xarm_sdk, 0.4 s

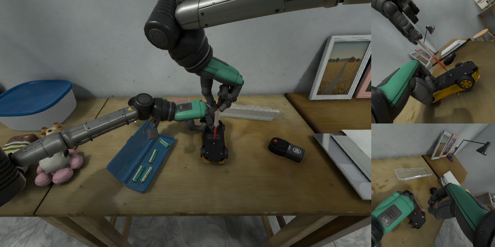R 559 -40 177, -3 -5 -100, 43 -90 4, 2, tips 15 39 124, 24 57 126, 6 54 124, -10 43 56, -22 41 52. L 607 -37 50, 11 -59 -80, -11 80 -60, 0, tips 21 -44 80, 17 -51 125, 6 -44 74, -10 -40 66, -22 -39 60. Base. Head 5 25. Camera 222 8 417, 74 7 -67, 8 -100 -2
right.set_servo_cartesian([559.3, -39.9, 177.4, 177.9, 2.7, 25.3])
right.set_gripper_position(15)
right.move_thumb(14.8, 38.6, 124.0)
right.move_index(23.8, 56.7, 125.6)
right.move_middle(5.7, 53.9, 124.5)
right.move_ring(-10.4, 43.1, 56.2)
right.move_little(-21.9, 41.4, 51.5)
left.set_servo_cartesian([606.7, -37.2, 50.4, -143.4, 1.1, -171.2])
left.set_gripper_position(0)
left.move_thumb(21.0, -44.4, 80.3)
left.move_index(16.7, -50.6, 125.3)
left.move_middle(5.8, -43.6, 74.1)
left.move_ring(-9.9, -40.1, 66.1)
left.move_little(-22.3, -39.0, 59.6)
base.move(0.0, 0.0, 0.0)
head.move(4.6, 24.6)

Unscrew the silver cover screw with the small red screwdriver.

right.set_servo_cartesian([541.2, -43.0, 175.8, 175.7, -4.8, 28.9])
right.set_gripper_position(3)
right.move_thumb(17.0, 48.2, 121.0)
right.move_index(21.7, 47.9, 122.5)
right.move_middle(5.8, 52.7, 123.9)
right.move_ring(-10.6, 43.3, 56.0)
right.move_little(-21.5, 41.3, 51.4)
left.set_servo_cartesian([607.3, -37.4, 48.3, -143.6, 1.1, -171.3])
left.move_thumb(20.6, -43.8, 80.5)
left.move_index(16.2, -53.1, 125.3)
left.move_middle(5.8, -43.5, 74.0)
left.move_ring(-9.8, -40.0, 66.4)
left.move_little(-22.2, -38.8, 60.1)
head.move(4.5, 24.6)
